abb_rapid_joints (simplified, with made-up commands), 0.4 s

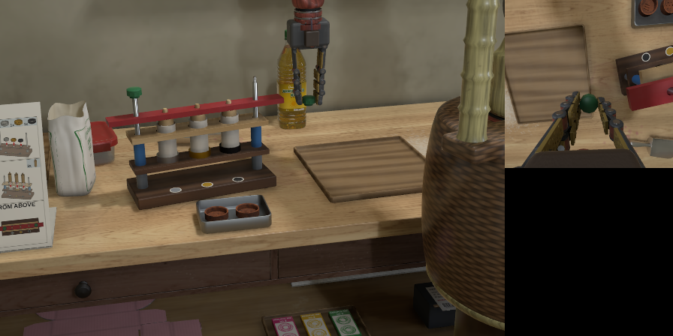R joints -11 24 34 85 0 37 -150, 608 112 196, 0 0 -100, 32 95 -1, 32. Torso joints 329. Camera -885 1020 742, 82 -42 -39, -46 -89 -3
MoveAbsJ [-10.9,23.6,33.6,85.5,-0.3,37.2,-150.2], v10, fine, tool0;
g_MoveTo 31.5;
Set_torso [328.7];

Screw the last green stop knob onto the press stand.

MoveAbsJ [-15.5,20.4,29.0,83.9,-0.1,47.0,-159.2], v300, fine, tool0;
g_MoveTo 21.9;
